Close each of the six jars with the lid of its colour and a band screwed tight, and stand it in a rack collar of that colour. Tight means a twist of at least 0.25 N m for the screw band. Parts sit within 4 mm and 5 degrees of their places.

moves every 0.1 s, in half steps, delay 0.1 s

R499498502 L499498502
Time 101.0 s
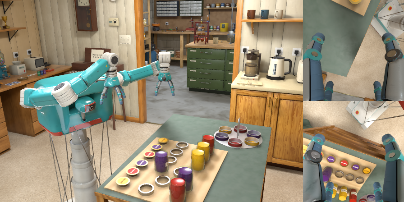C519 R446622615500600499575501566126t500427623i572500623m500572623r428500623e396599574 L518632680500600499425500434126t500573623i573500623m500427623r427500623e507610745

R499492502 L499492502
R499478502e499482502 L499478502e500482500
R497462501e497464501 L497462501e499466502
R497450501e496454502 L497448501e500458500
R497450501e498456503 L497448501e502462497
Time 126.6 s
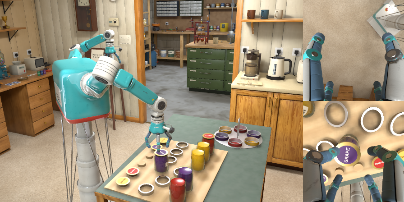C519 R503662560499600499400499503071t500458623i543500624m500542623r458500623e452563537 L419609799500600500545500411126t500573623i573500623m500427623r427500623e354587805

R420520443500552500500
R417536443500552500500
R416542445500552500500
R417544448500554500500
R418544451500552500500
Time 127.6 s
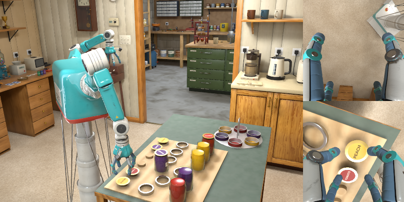C519 R463678535500600500441500581070t500458623i542500624m500541623r458500623e443555539 L419609799500600500545500411126t500573623i573500623m500427623r427500623e354587805

hold
hold
R499516502
R495538504
R496548502
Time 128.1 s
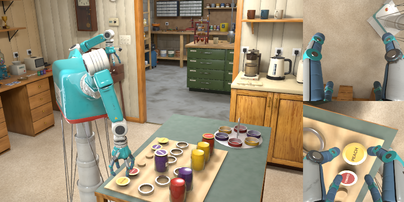C519 R462680534499600499443500582070t500458623i542500624m500541623r458500623e445557539 L419609799500600500545500411126t500573623i573500623m500427623r427500623e354587805

R499546502t500504500i496500500m500496500r504500500
R499534502t500505500i490500500m500495500r505500500
R500522500t500505500i495500500m500495500r505500500
R501512498t500505500i494500500m500495500r505500500
R500504500t500505500i496500500m500495500r506500500
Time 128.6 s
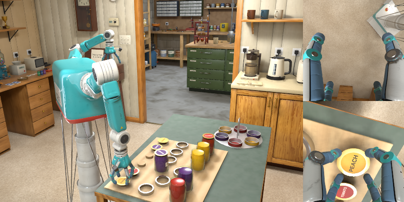C519 R462691535499600499443500582062t500463623i536500624m500538623r462500624e453566536 L419609799500600500545500411126t500573623i573500623m500427623r427500623e354587805

Rt500503499i494500498m500496499r504500499
R498502499t500506498i488500497m500490498r509500498
Rt500506498r509500498
Ri490500498
R500500500r509500498
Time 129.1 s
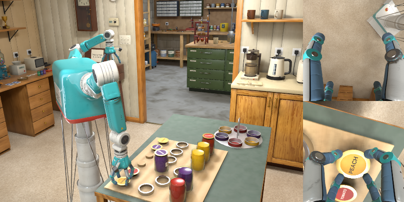C519 R462692535499600499443500582057t500465623i534500623m500536623r463500623e453566535 L419609799500600500545500411126t500573623i573500623m500427623r427500623e354587805

hold
R501500498
R501500498t500504500i490500498m500492499r509500499
Rm500492499
R501500498t500505499r509500498
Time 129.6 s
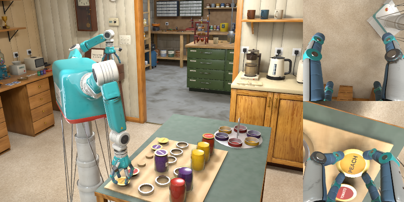C519 R461691535499600499443500582051t500468622i532500623m500532622r466500623e453566536 L419609799500600500545500411126t500573623i573500623m500427623r427500623e354587805

Rm500492498
hold
R501496498
R503478499
R507456500
R520436505500492500500
R534428513500482500500
